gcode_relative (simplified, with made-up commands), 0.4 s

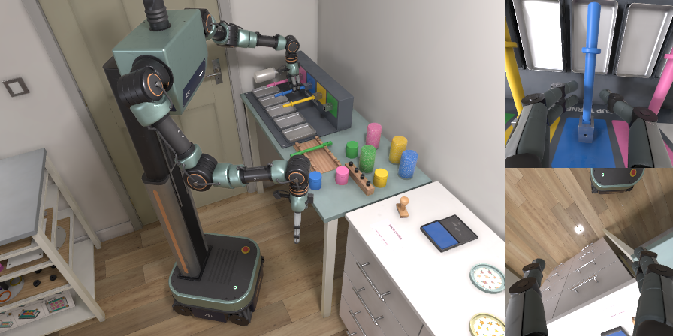R 509 -245 989, 0 0 -100, 0 100 0, 126, tips 0 -75 146, 12 74 147, -12 74 147. L 362 653 975, 2 -1 -100, -55 84 -1, 31, tips 0 25 146, 12 -23 147, -12 -23 146. Base. Camera 630 -1058 1976, -23 71 -66, 97 22 -10

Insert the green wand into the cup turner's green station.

T1 G91 G1 X-0.4 Y-0.1 Z0.2
T2 G91 G1 X21.4 Y-56.5 Z28.6 A-0.5 B2.0 C-0.9 S34.0
